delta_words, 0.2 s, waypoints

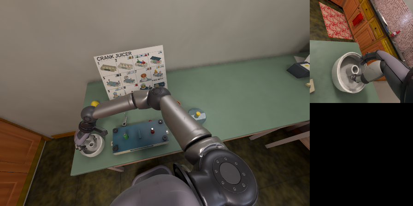R -330 579 152, 0 100 0, -74 0 -67, 39, tips 13 13 105, 20 65 105, 5 65 105, -8 34 55. Base. Head -22 55. Camera 631, 0 82 57, 100 0 0

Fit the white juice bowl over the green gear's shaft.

R right 1 down 15 tipaway 0 close 1t500500500i500500500m500500500r500500500 E500500
